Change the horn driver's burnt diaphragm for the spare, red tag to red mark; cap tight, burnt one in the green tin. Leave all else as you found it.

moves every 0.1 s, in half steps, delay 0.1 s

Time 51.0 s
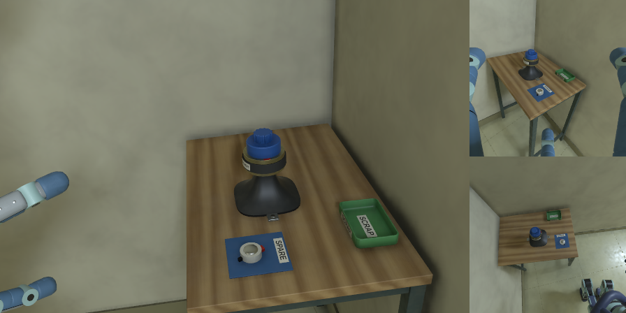C530 R445551329555512582574539445142t500418647i571541647m429541647e379499345

hold
B504502500
B515505500
B529510500
B542515500
B551518500
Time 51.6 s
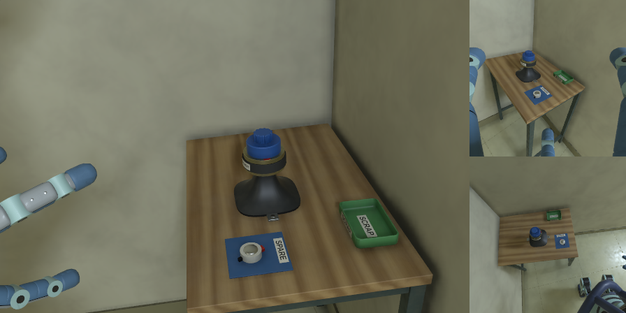C530 R453551332555511582574539445142t500418647i571541647m429541647e385499347

B554519501
B552519501
B545517500
B535513500
B522508500
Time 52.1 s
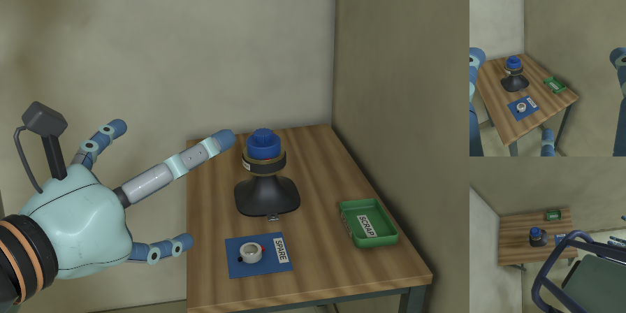C530 R480551344555512583574539445142t500418647i571541647m429541647e412499358

hold
hold
B497499500
B492497500
B491497500
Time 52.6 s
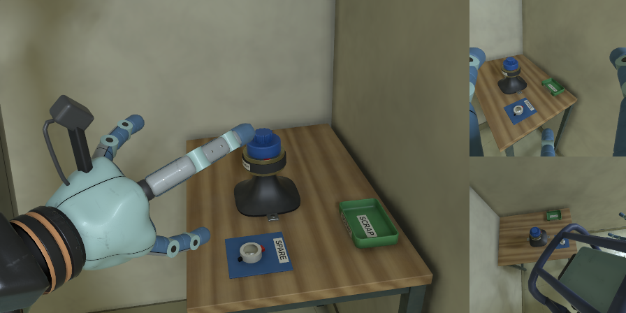C530 R483551345555512583574539445142t500418647i571541647m429541647e417499360

hold
hold
hold
hold
hold
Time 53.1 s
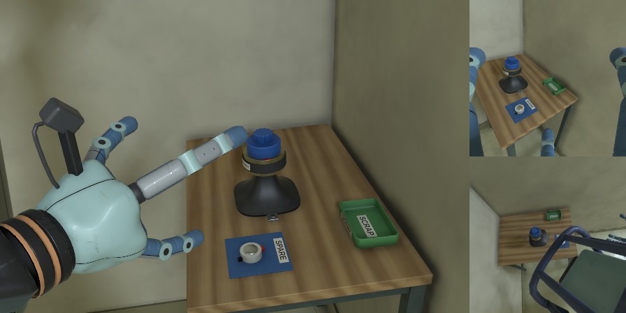C530 R481551344555512583574539445142t500418647i571541647m429541647e415499359

hold
hold
hold
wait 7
B499499500
B496499500
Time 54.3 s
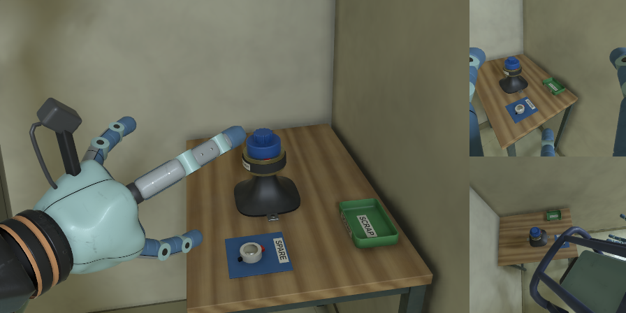C530 R480551344555512583574539445142t500418647i571541647m429541647e415499359

B495498500
B495498500
Rt500505500i495497500m505497500 B501501500
R501506504497496503500t500512500i490494500m510494500
R504514516493488509500t500511500i490494500m510494500
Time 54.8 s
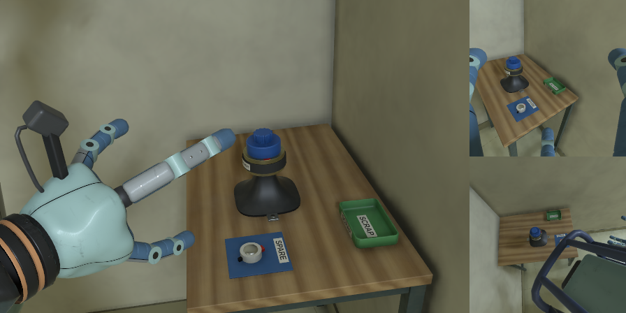C530 R479551344555512583574539445140t500421647i567539647m433539647e413499359

R500522521491480516500t500509499i491495499m509495499
R496532528488472528500t500506500i491495500m509495500
R499548539481462547500t500505500i490495500m510495500
R500560546473458561500t500506500i490494500m510494500
R502564544461460566500t500507500i490494500m510494500
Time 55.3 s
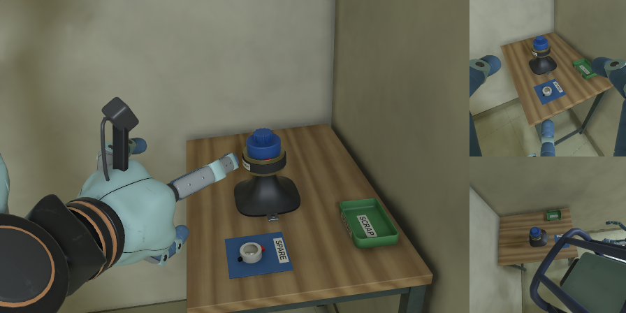C530 R478561352525534591573555459107t500435647i552530647m448530647e412497352

R507560541452464559500t500508500i490494500m510494500
R520556541445470547500t500508500i490494500m510494500
R534548543441476533500t500508500i490494500m510494500
R550538553438482520500t500509500i490494500m510494500
R561528565442488507500t500509500i495497500m505497500
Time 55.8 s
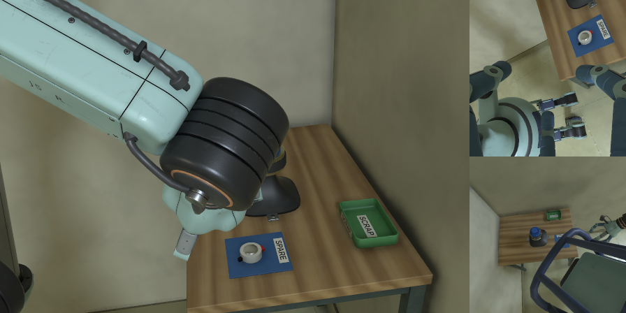C530 R482578362476574563557563448075t500448647i537521647m463521647e418496338

R569516581448496494500t500511500i495497500m505497500
R572506599455502483500t500512500
R566496612466506480500t500502500i495497499m505497499
R555490615477510479500t500510497i485491495m515491495
R545486621485514479500t500504499i495497499m505497499
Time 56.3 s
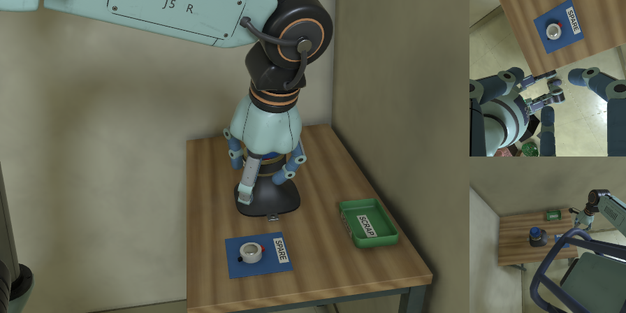C530 R501581385482595524562530427055t500461647i529517646m471517646e434499337

R534482624491516481500t500513497i489494496m511494496
R524482623495518482500t500499501i508505502m492505502
R514482622498522485500
R506484622501526488500t500495502
R498488626500532492500
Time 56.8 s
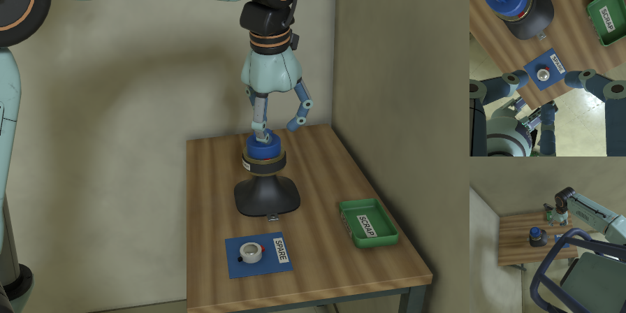C530 R510576418502599517552513416049t500466646i528516646m472516646e444503349

R490498624501538496500
R484508624502546501500
R481526615498560508500
R479544598492570514500
R484552566487560517500
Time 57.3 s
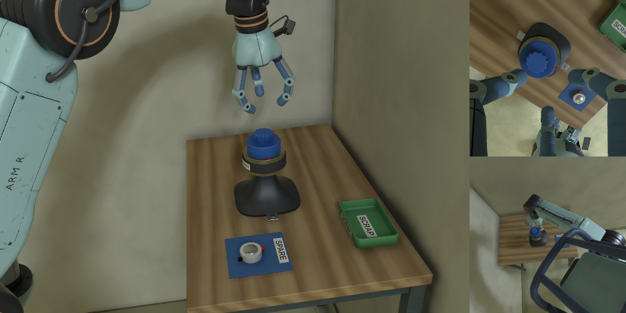C530 R508579450509599511511510401053t500465647i530517646m470517646e451513370

R488552534487544515500
R495536511490524512500
R497520503494510507500
R500508500
hold
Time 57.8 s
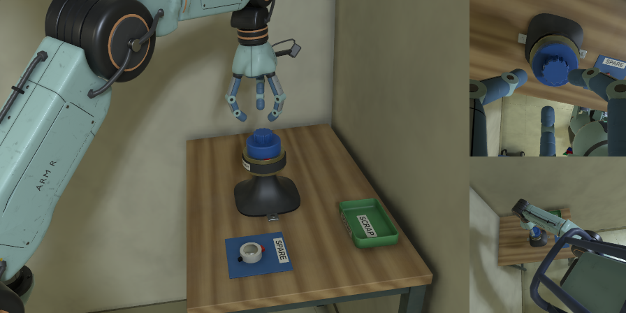C530 R505588457500600500482500402053t500465647i530517646m470517646e456525385

R501500498
hold
R500502500t500504500i497498500m503498500
R502514499t500507498i493496498m507496498
R504526495t500503500i498499500m502499500
R507536491t500508498i491495497m509495497
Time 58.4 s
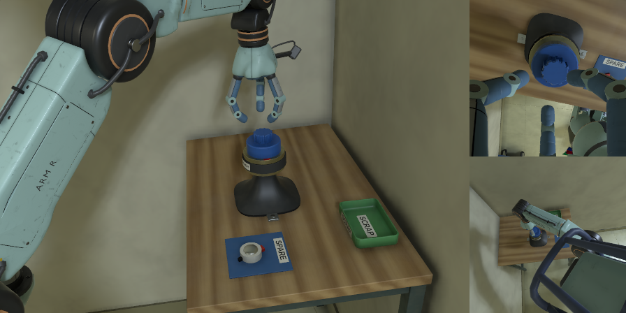C530 R506590456500600500482500402047t500469646i527516646m473516646e456525385

R508542488499498502500t500498501i502501501m499501501
R507538491
R505528495t500496501
R501516498i502501501m498501501
R500508500
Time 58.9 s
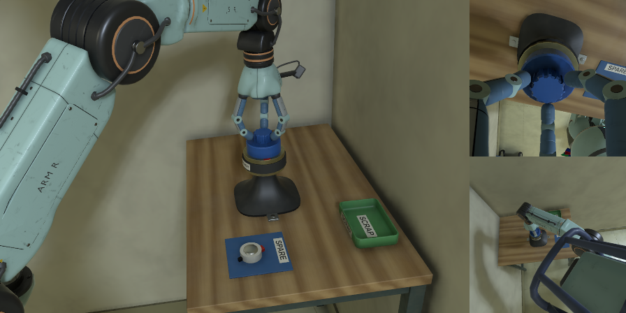C530 R507599454499600500483500402045t500469646i527515646m474515646e458526385

R500502500
hold
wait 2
Rt500505500i496498500m504497500
hold
Rt500505500i496497500m504497500
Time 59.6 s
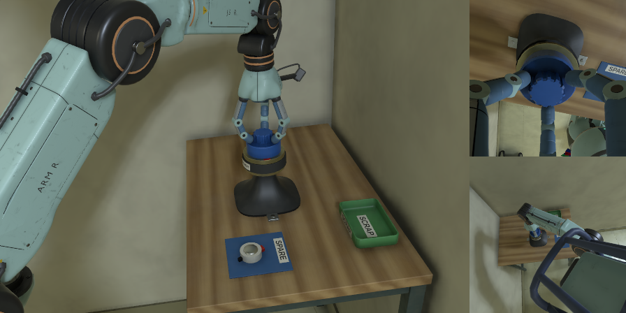C530 R507600454499600500483500402045t500470646i527515647m474515647e458526384

Rt500499500i496497500m504498500
Rt500499500i496497500m505498500
Rt500502500i499500500m501499500
Rt500512496i488493494m513493494
Rt500521491i476487486m524486486
R500500500500498500500t500527487i469482480m532482479
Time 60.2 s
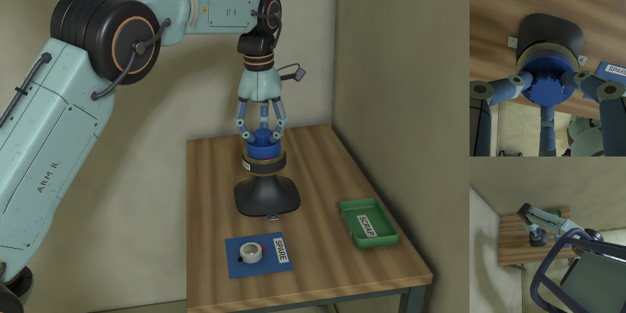C530 R507600454499600500483500402036t500473647i522512647m478512647e458526384

R500500500501490498500i470483480
R500500500501476498500t500525488i470483481
R500498500500456500500m531483480
R500498500500438500500i473481481m532485480
R498498499501416498500
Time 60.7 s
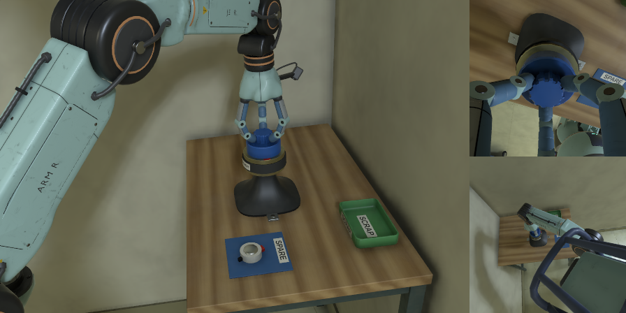C530 R508600454500600500500500400033t500475646i518514646m477510646e458526384

R498498499499396498500i475479482m534488480
R498498499499386498500
R498498499501384498500
R500498500501386498500
R500498500501386498500i471482480m531484480
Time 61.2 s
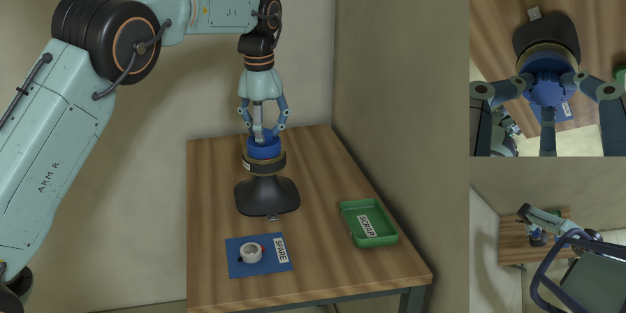C530 R507600454499600500580500440033t500475646i521512646m480513646e458526385

R500498500501388498500
R500498500501386498500
R500498500499386498500
R500498500501388498500
R501498498501388498500
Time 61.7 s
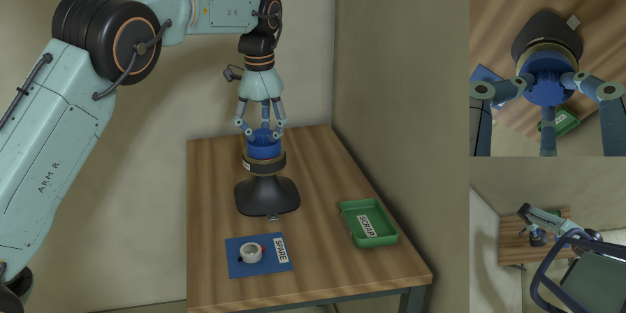C530 R507600454499600500592501539033t500475646i522512646m480513646e458526385

R501498498501388496500
R498498499501388496500
R498498499501386498500i469482479m530482480
R500498500499388498500
R501498498501390498500
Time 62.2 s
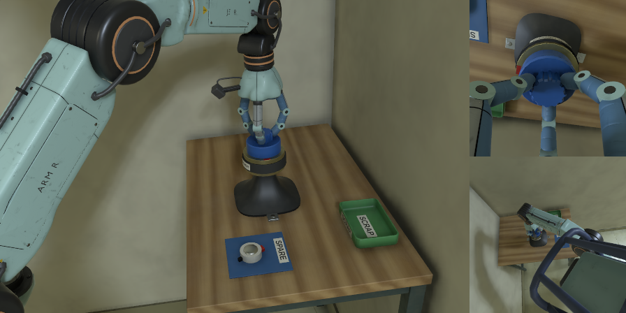C530 R507600454499600500511500599033t500476646i522512646m480513646e458526385

R499498498501386498500
R501498498501386498500
R501498498501388498500
R501498498501390498500
R501498498501388496500
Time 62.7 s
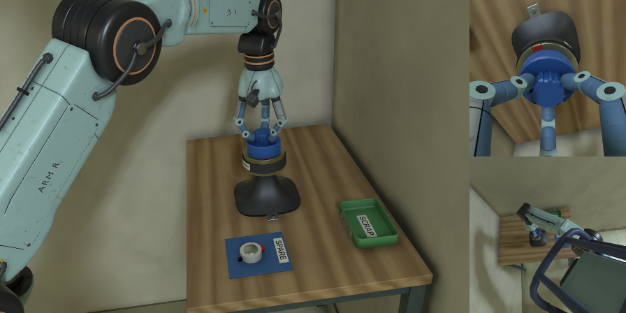C530 R507600454499600500420500560033t500476646i521513646m479513646e458526385

R499498498501388496500
R501498498501388498500
R501498498500390500500i471482481m532484480
R501498498501408498500
R501498498501430498500
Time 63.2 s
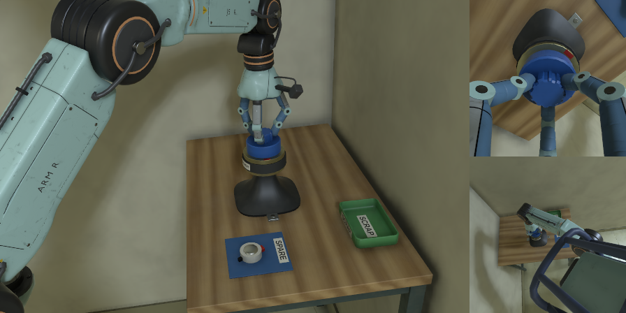C530 R507600454499600500407499462033t500475646i521513646m479513646e458526385

R501498498500462500500
R501498498500488500500
hold
hold
R501498498500504500500t500513495i484490492m517491492
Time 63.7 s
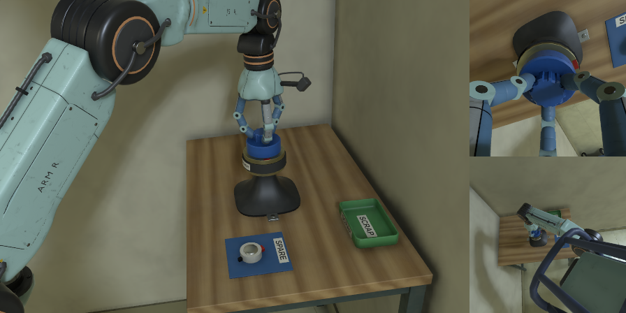C530 R507600454500600500425500434033t500475646i521513646m479513646e458526385

R501498498500508500500t500501500i499500500m501500500
R501500498500516500500t500498500i502501500m498501500
R501500498500532500500t500496500i503502500m497502500
R501500498500566500500i503502500m497501500
R500500500501596502500
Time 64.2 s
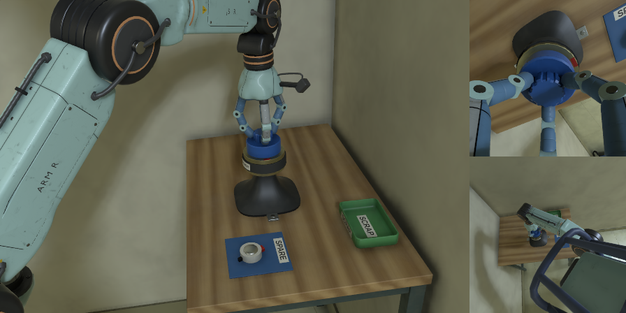C530 R507600454500600500417500444039t500472646i523514646m477515647e458526384

R499500502501610502500i501501500
R500500500499612502500i501501500m499501500
R500500500499612502500t500499500i501501500m499501500
R500500500501614502500i502500500m499501500
R500502500501614502500t500499500
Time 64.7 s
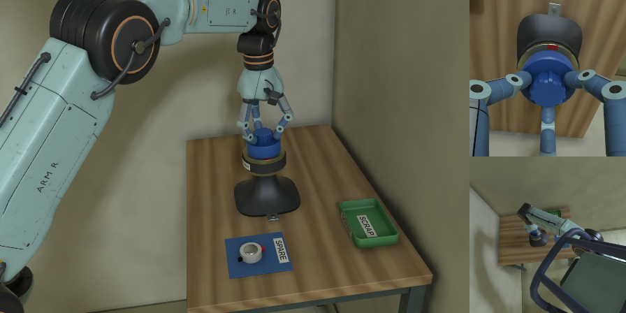C530 R507600454500600500408500538044t500470646i526516646m474516647e458526384

R500500500501614502500t500499500i501500500
R500500500499612502500
R500500500499612502500
R500500500501616502500
R500500500501612502500
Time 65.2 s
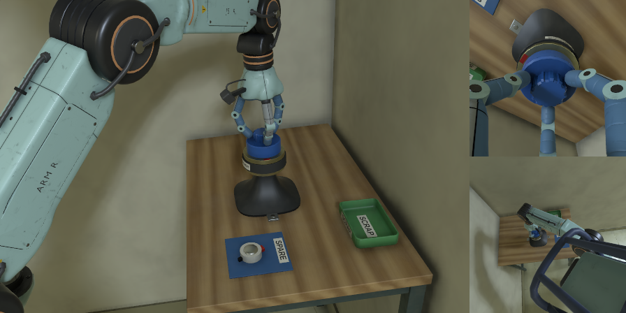C530 R507600454500600500489500599046t500469646i527515646m473516647e457526384

R500500500501612502500
R500500500501614502500
R500500500501614502500
R500500500501614502500
R500500500499612502500
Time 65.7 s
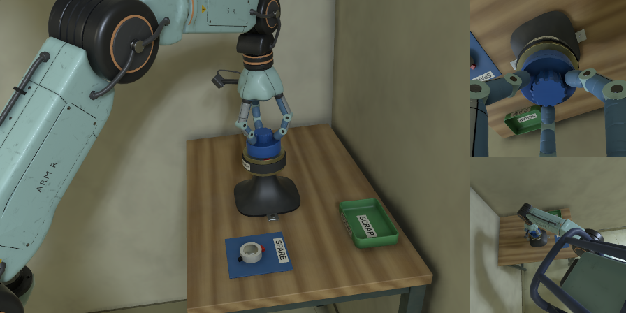C530 R507600454500600500581500558046t500469646i527515646m473516647e457525384

R500500500499614502500
R500500500501612502500
R500500500501608502500
R500500500501592502500
R500500500500568500500
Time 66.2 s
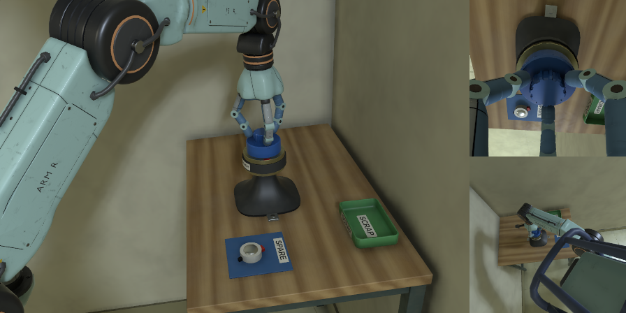C530 R507600454500600500591500459046t500469646i527515646m473516647e457526384

R500500500500538500500
hold
hold
Rt500505500i496498500m505497499
hold
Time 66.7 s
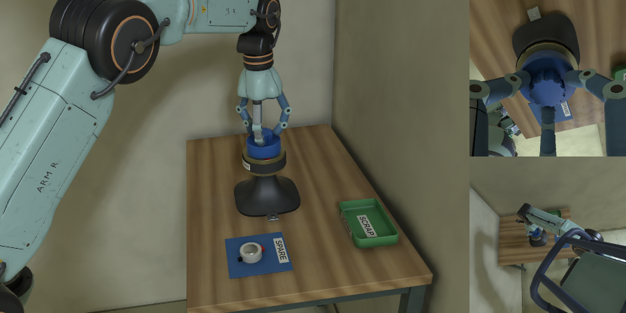C530 R507600454500600500573500432046t500469646i527515646m473516647e457526384

Ri496498500m505497500
Rt500499500i496498500m504497500
Rt500499500i499499500m499500500
Rt500506499i494497498m505496498
Rt500511496i488493494m512493494
Rt500512495i486492493m515492493
R500500500500496500500t500509497i489493495m511493495
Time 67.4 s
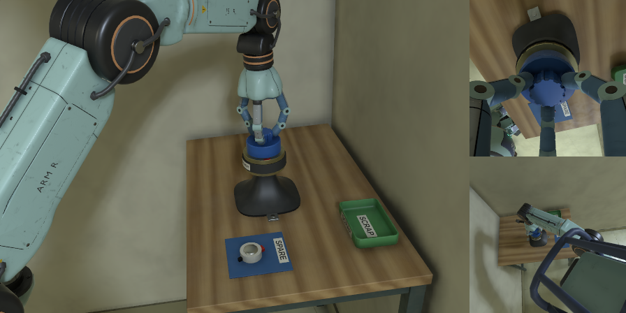C530 R507600454500600500574500432036t500474647i522513646m478513646e457526384

R500498500500478500500
R500498500500454500500i490494496m511494495
R500498500501426498500
R500498500499402498500
R500498500499392498500i489493495m512494495
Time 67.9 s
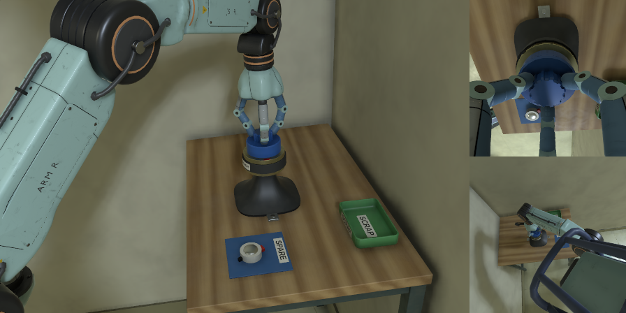C530 R507600454500600500592500460035t500474646i522513646m478512646e457526384

R501498498499388498500t500511496i487492494m514493494
R499498498501386498500t500512495i486491493m515492493
R498498499501390498500i484491493m516491493
R500498500499388498500
R500498500499388498500
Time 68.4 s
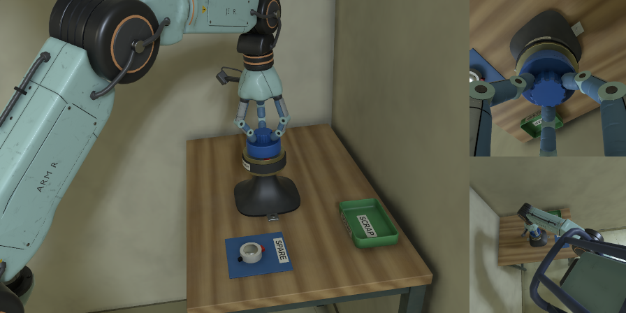C530 R507600454500600500581500558035t500475646i522513646m479513646e457525384

R501498498499388498500
R501498498499390498500
R501496498499388498500
R501496498501386498500
R501496498501388498500
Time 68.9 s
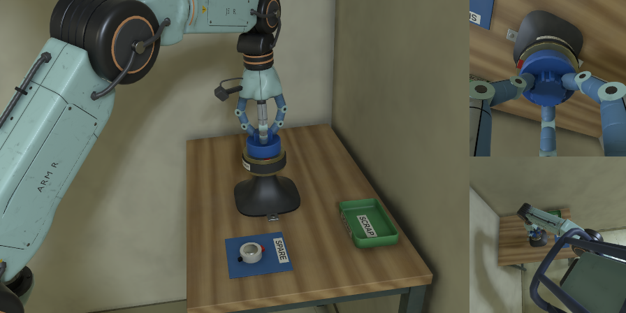C530 R507600454500600500490500600035t500475646i522514646m478513647e458526384

R501496498499388496500
R500496500499390496500
R501496498499388498500
R501496498499388498500i486489493m517491492
R501496498501388498500
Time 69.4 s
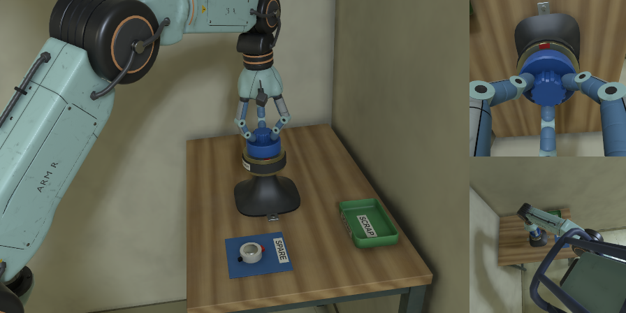C530 R507599454500600500409500542035t500475646i521514646m478513647e457526384

R501496498501388498500
R501496498499392496500
R501496498499408496500
R501496498501432498500
R501496498500464500500
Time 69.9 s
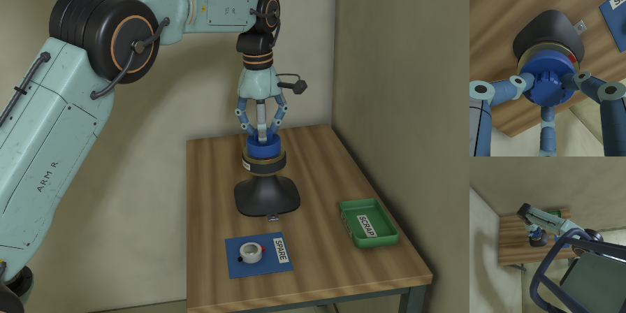C530 R507599454500600500415500447035t500474646i521513646m478513647e457526384

R501496498500486500500
hold
Ri486491493m518492491
Rt500509497i489493495m514494494
R501496498501504498500t500503499i496498499m505498499
R501496498500508500500t500499500i501500500m499500500
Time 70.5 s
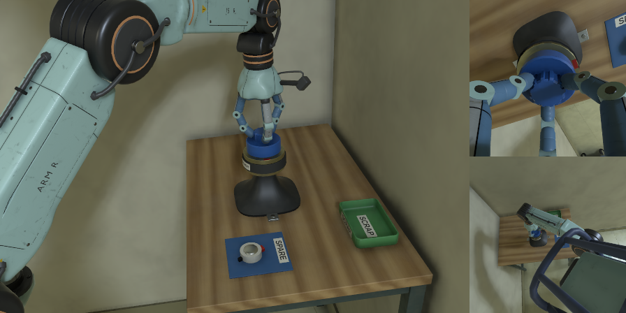C530 R507599454500600500425500434035t500474646i521513646m478513646e457526384

R501496498502518501500t500497500i503502500m497501500
R500498500502532501500t500497500i503502500m497502500
R500500500500564500500
R500502500499596502500i502501500m498501500
R500502500501612502500t500499500i502501500
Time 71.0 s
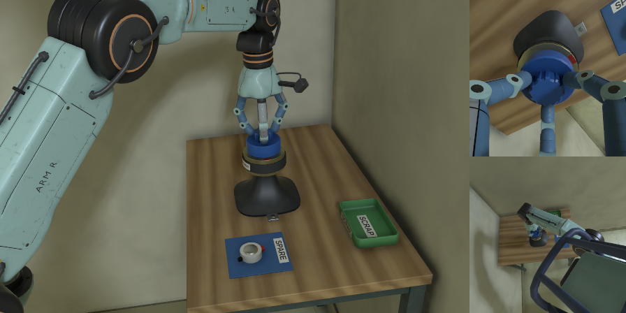C530 R507599454501600500410501457043t500470647i525515646m475515647e457525384

R500500500501612502500
R500500500501612502500
R500500500501614502500i501500500
R500500500501614502500
R500500500501614502500
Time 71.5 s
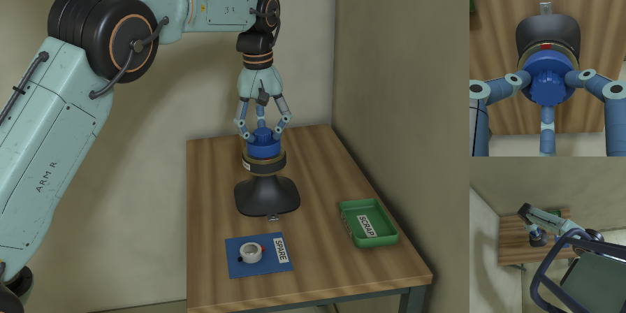C530 R507599454501600500417500556045t500469647i526516646m473515647e457525384

R500502500501616504500
R500502500501614504500
R500500500499614502500
R500500500499614502500
R500500500501612502500
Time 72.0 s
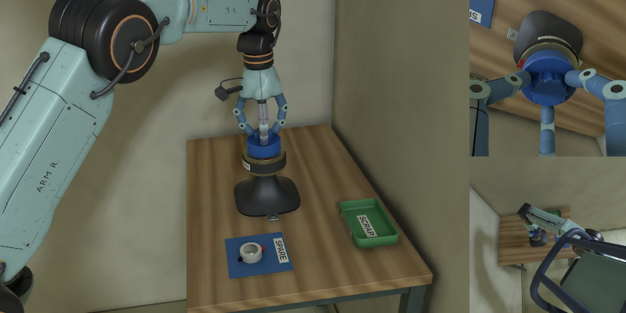C530 R507599454500600500510500599046t500469647i527515646m473515647e457525384

R500500500501612502500
R500500500501614502500
R500502500501612502500
R500502500501612502500
R500500500501612502500
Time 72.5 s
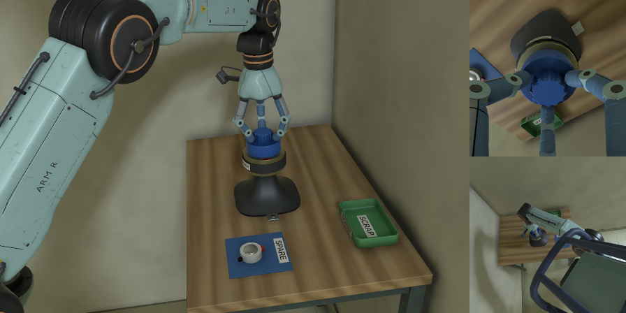C530 R507599454500600500591500540046t500469647i527515646m473515647e457525384

R500500500501614502500
R500500500499612502500
R500500500499592502500
R500500500502568501500
R500500500502538501500
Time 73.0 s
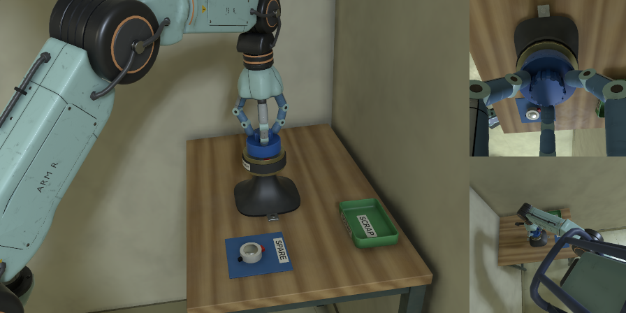C530 R507599454500600500584500446046t500469647i527515646m473515647e457526384

R500500500500512500500
hold
hold
Rt500505500i496498500m505497499
hold
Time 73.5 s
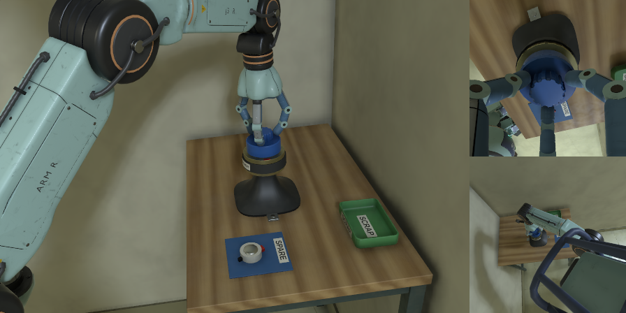C530 R507599454500600500573500432045t500469647i527515646m473515647e457525384

Rt500505500i496498500m505497500
Rt500499500i496498500m504498500
Rt500503499i497498499m503498499
Rt500509497i491495497m509495496
Rt500514495i486492494m515492493
Rt500515494i484491492m516491492
R500500500500496500500
R500500500500478500500
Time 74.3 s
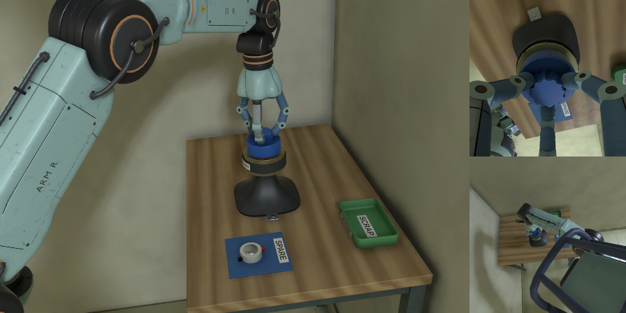C530 R507600454500600500574500432035t500474646i522513646m478512646e457525384

R500498500500454500500t500513495i486490493
R500498500499424498500
R500498500499400498500
R500498500499392498500
R501498498499390498500
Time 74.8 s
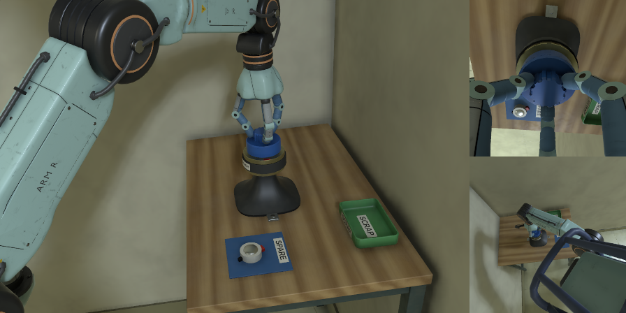C530 R507599454500600500598500480035t500474646i522513646m478512646e457526384

R500498500499388498500
R500498500499386498500
R500498500501388498500
R501498498501388498500
R499498498499388498500
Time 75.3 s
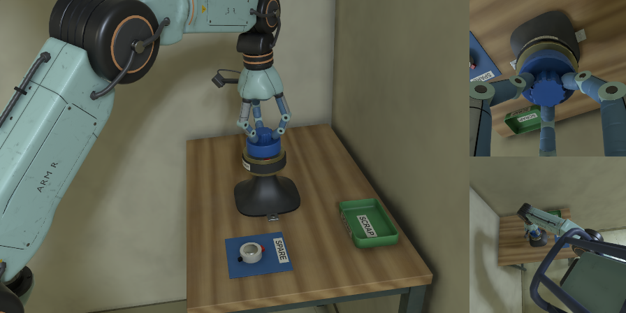C530 R507599454500600500567500574035t500474646i522513646m478513646e457525384

R498496499499388498500
R500496500499388498500
R501496498499388498500
R499496498499390498500
R499496498501390498500
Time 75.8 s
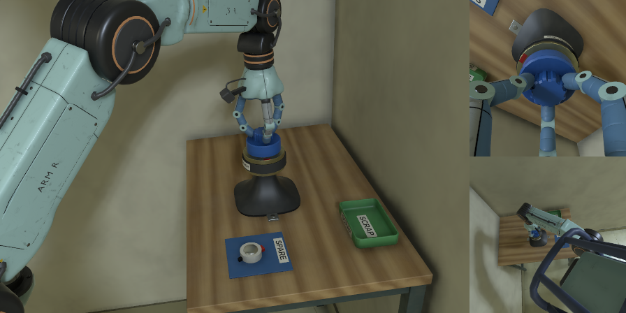C530 R507599454500600500470500595035t500475646i522514646m478513646e458526385

R501496498501388498500
R501496498501386496500i486488493m517490492
R499496498501388496500
R499496498499390498500
R501496498499390498500
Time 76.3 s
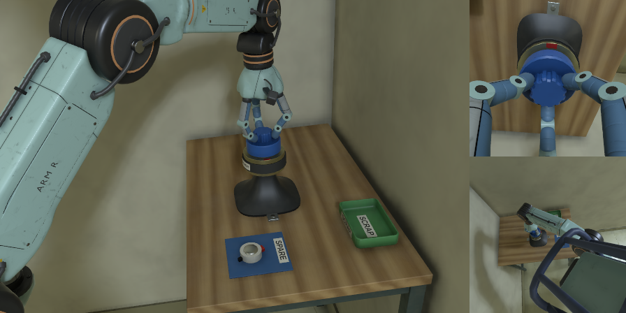C530 R507599454500600500402500521035t500474646i522514646m478513647e457525384

R501496498501392498500
R501496498501408498500
R501496498501432498500
R501496498501460498500
hold
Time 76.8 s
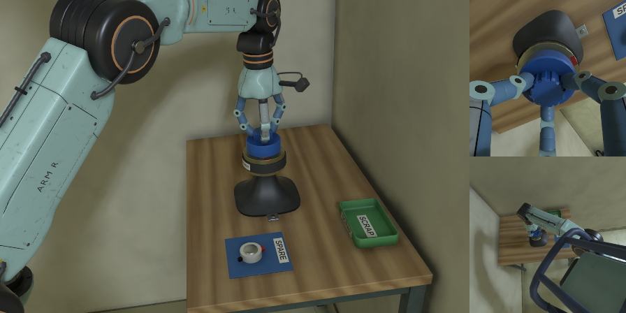C530 R507599454500600500421500438035t500474646i522513646m478512647e457526384

hold
R501496498500504500500t500510496i490492495m513493494
R501496498500508500500t500503499i497497499m505498498
R501496498500518500500t500499500i501501500m499500500
R502496499502532501500t500497500i502502500m497501500
